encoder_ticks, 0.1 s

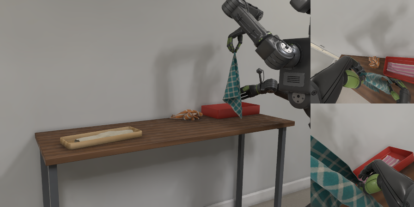R joints 31 17 -64 118 -24 -73 135, 481 58 157, 56 74 -38, 80 -60 0, 9, tips 15 34 124, 21 57 125, 4 58 125, -13 59 122, -27 61 110. L joints 140 18 -109 96 103 -100 111, 450 94 414, 0 -1 -100, -71 -71 1, 0, tips 15 -45 122, 21 -57 125, 4 -56 125, -12 -51 121, -28 -53 110. Torso joints 405. Base. Camera -851 1285 376, 88 -45 -16, -46 -89 0
2396,2239,1319,3386,1773,1223,3585,9,15,34,124,21,57,125,4,58,125,-13,59,122,-27,61,110,3642,2254,808,3144,3216,907,3315,0,15,-45,122,21,-57,125,4,-56,125,-12,-51,121,-28,-53,110,405,0,0,2048

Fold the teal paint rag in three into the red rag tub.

2395,2237,1319,3385,1771,1221,3586,1,15,38,124,21,52,125,4,53,125,-13,54,122,-27,55,110,3642,2254,808,3144,3216,907,3315,0,17,-60,115,20,-45,120,5,-51,122,-12,-52,121,-28,-53,110,405,0,0,2048
